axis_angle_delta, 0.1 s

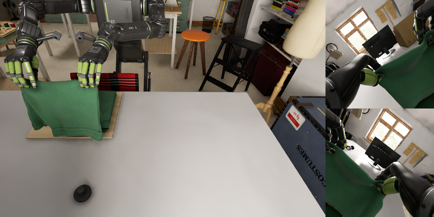R 777 -177 260, 50 16 -85, 84 16 52, 4, tips 16 39 124, 23 55 127, 4 61 124, -13 59 120, -27 53 109. L 767 5 258, 50 -11 -86, -85 10 -51, 2, tips 17 -47 120, 21 -64 126, 5 -65 124, -13 -61 121, -27 -62 109. Base. Camera 1301 260 618, -75 2 -66, 0 100 3

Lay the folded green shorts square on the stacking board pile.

right position: -1.2 0.0 -1.1; rotation: -0.35 0.30 0.89 0.1; gripper: 0.0; thumb: 0.4 3.5 -1.8; index: -0.5 -2.8 -1.3; middle: 0.0 -0.4 -0.2; ring: 0.0 -0.2 -0.1; little: 0.0 0.1 0.0
left position: -1.3 -0.1 -1.2; rotation: -0.65 0.75 -0.12 0.1; gripper: 0.0; thumb: 0.2 -2.2 -1.3; index: -0.1 2.2 -0.8; middle: -0.1 0.4 -0.2; ring: 0.0 0.2 -0.1; little: 0.0 0.0 0.0
base: 0.0 0.0 0.0
